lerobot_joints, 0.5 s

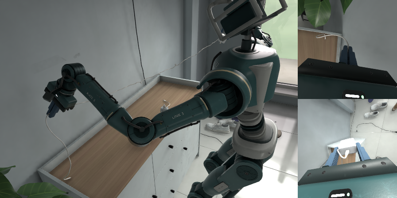R joints 130 102 -89 71 76 -97 -135, 299 -737 379, 45 -15 -88, -88 -22 -42, 53. L joints 71 56 -33 73 44 -90 -92, 595 545 388, 56 30 -77, 82 -9 56, 3. Torso joints 401. Base. Camera -104 895 809, 49 -71 -50, -84 -53 -8
{"right_j1.pos": 130.1, "right_j2.pos": 101.6, "right_j3.pos": -89.2, "right_j4.pos": 71.1, "right_j5.pos": 75.6, "right_j6.pos": -97.3, "right_j7.pos": -135.3, "right_grip.pos": 48, "left_j1.pos": 71.2, "left_j2.pos": 56.2, "left_j3.pos": -32.7, "left_j4.pos": 73.4, "left_j5.pos": 44.5, "left_j6.pos": -90.3, "left_j7.pos": -92.4, "left_grip.pos": 3, "t1.pos": 400.8, "forward.pos": 0.0, "left.pos": 0.0, "turn_left.pos": 0.0}

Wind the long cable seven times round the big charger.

{"right_j1.pos": 129.8, "right_j2.pos": 100.9, "right_j3.pos": -88.6, "right_j4.pos": 68.2, "right_j5.pos": 75.2, "right_j6.pos": -97.0, "right_j7.pos": -137.5, "right_grip.pos": 40, "left_j1.pos": 71.2, "left_j2.pos": 56.2, "left_j3.pos": -32.6, "left_j4.pos": 73.4, "left_j5.pos": 44.5, "left_j6.pos": -90.2, "left_j7.pos": -92.4, "left_grip.pos": 4, "t1.pos": 400.9, "forward.pos": 0.0, "left.pos": 0.0, "turn_left.pos": 0.0}
